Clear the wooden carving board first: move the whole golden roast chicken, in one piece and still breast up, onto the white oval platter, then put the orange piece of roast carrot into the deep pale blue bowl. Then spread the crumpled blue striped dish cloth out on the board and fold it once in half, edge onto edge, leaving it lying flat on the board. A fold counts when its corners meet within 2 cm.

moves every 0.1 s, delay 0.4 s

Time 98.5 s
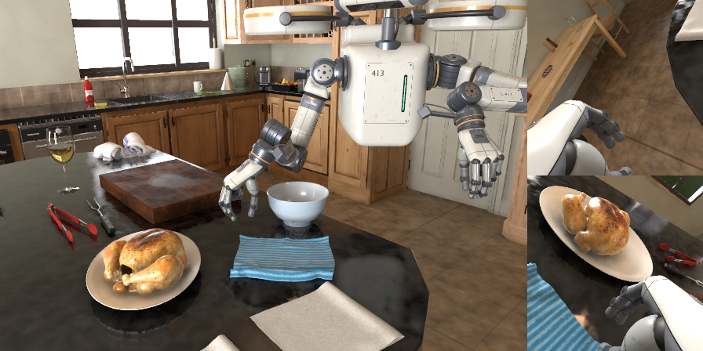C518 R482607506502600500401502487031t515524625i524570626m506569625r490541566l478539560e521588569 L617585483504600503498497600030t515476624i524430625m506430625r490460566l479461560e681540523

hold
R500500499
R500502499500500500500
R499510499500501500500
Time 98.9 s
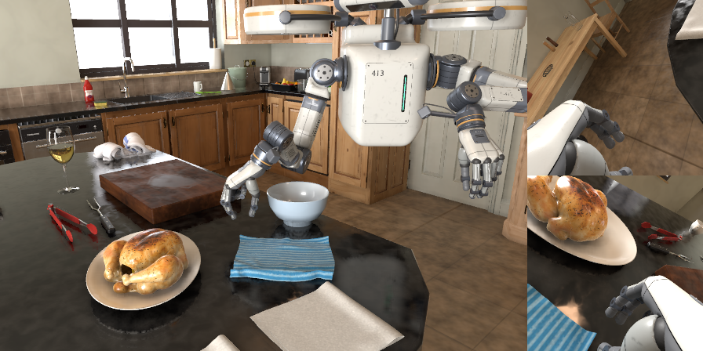C518 R483608509503600500400503498031t515524625i524570626m506569625r490541566l478539560e523589569 L617585483504600503498497600030t515476624i524430625m506430625r490460566l479461560e681540523

R499518498500502500500
R499524497500503500500
R499527497500503500500
R499526497500503500500
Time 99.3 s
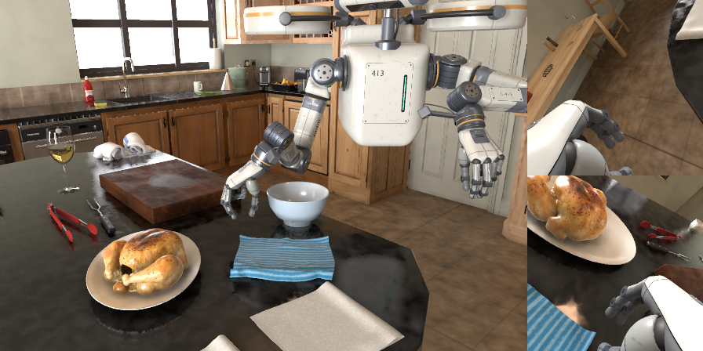C518 R482609508503600500400503498031t515524625i524570626m506569625r490541566l478539560e523589569 L616585483504600503498497600030t515476624i524430625m506430625r490460566l479461560e681540523

R499523498500502500500e501501502
R500518498500501500500
R500513500
R502511500
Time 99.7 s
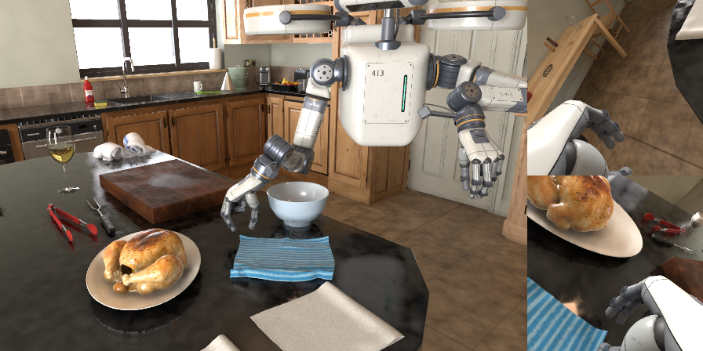C518 R482619507503600500400503502031t515524625i524570626m506569625r490541566l478539560e526590570 L616585483504600503498497600030t515476624i524430625m506430625r490460566l479461560e681540523

hold
hold
Ri501503500m501501501
Rt500506500i501497501m501497501
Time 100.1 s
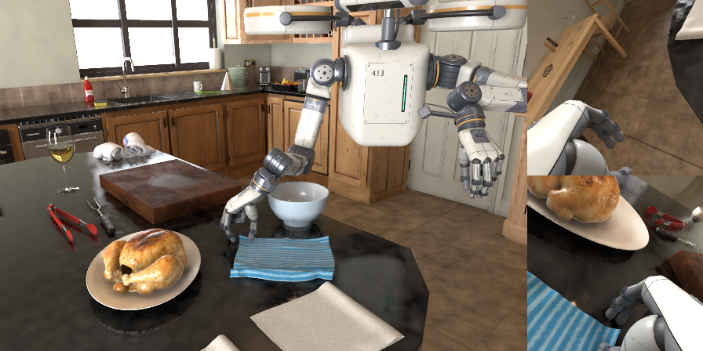C518 R481624507501600499400501504029t515524625i523567625m506569625r490541566l478539560e526590570 L617585483504600503498497600030t515476624i524430625m506430625r490460566l479461560e681540523

R502508500
R502507500t500507500m500496501
R503507499t500506500i500494500m500495500
Rt500505500i500494500m500495500
Rt500506500i500493500m500495500
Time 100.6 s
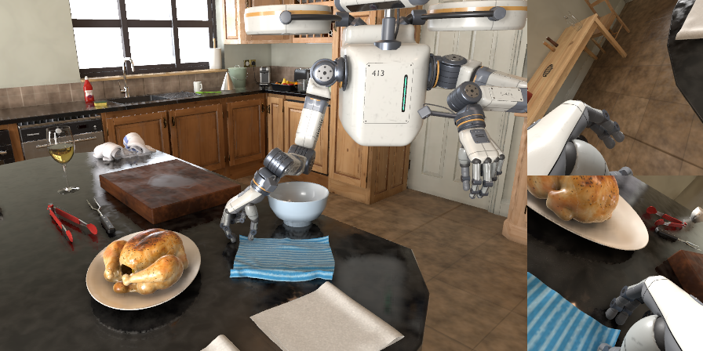C518 R481624507501600499400501504027t515525625i524567625m507568625r490541566l478539560e526590570 L617585483504600503498497600030t515476624i524430625m506430625r490460566l479461560e681540523

Rt500506499i500492499m500495500
Rt500506500i500491499m500495500
Rt500505500i500491499m500495500
Rt500504500i500491499m500495500
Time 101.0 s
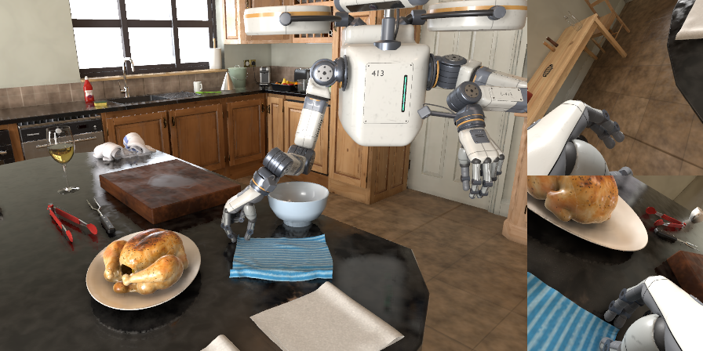C518 R481624507501600499400501504016t515532625i524564626m507562625r490541566l478539560e526590570 L617585483504600503498497600030t515476624i524430625m506430625r490460566l479461560e681540523

Rt500505500i499490499m500494500
R505508500t500506500i499490498m500494500
Rt500506500i499490498m500494500
Rt500506499m499494499
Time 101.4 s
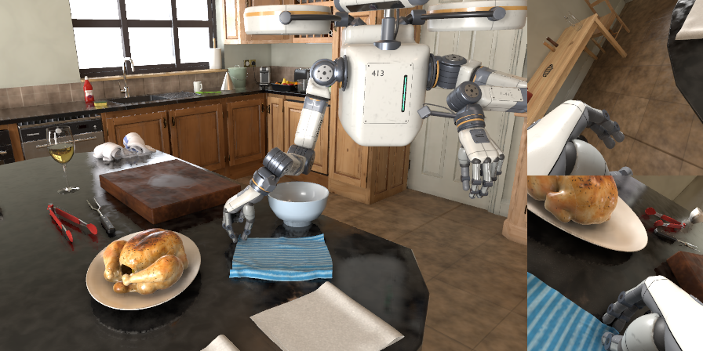C518 R481623507501600499400501504003t515539625i525558627m507555626r490541566l478539560e526590570 L617585483504600503498497600030t515476624i524430625m506430625r490460566l479461560e681540523

Rt501509496i498494498m499494497l501500499
Rt502521493i496490496m498488495r500500497l501500497
Rt503528489i495488495m498486493
hold
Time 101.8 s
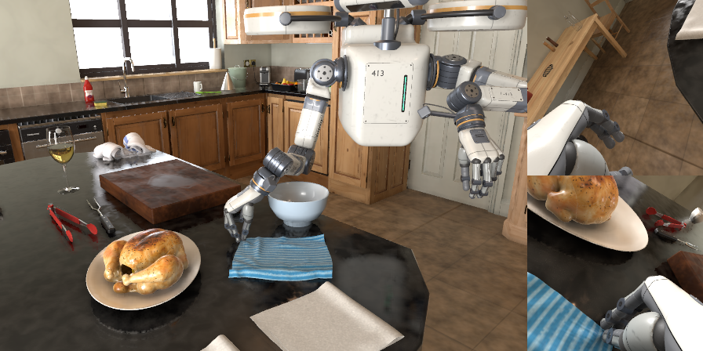C518 R481623507501600499400501504000t515541626i525549625m507552627r490541566l478539560e526590570 L617585483504600503498497600030t515476624i524430625m506430625r490460566l479461560e681540523

Rr500500497l500500498
Rl500500498
Rr500500497l501501498
Rr500500497l501501498
